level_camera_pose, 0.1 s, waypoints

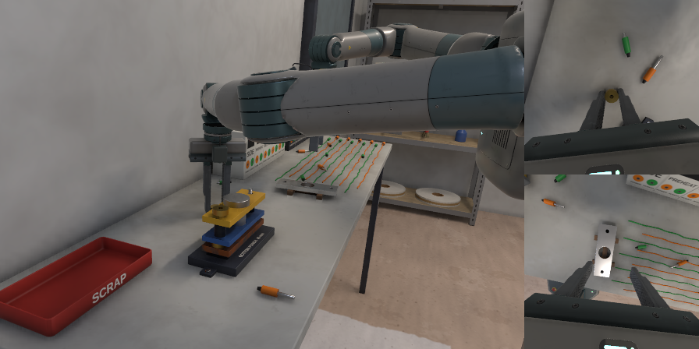R 169 250 1140, 0 100 0, 28 0 96, 84. L -91 373 927, 0 100 -1, 97 0 25, 29. Base. Camera 1194, 2 29 96, 100 -6 0
R542563535500600500528500596084 L477593482500600499597500525029 B500500500

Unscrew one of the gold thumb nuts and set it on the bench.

R542562535 L477595482500600499597500525000
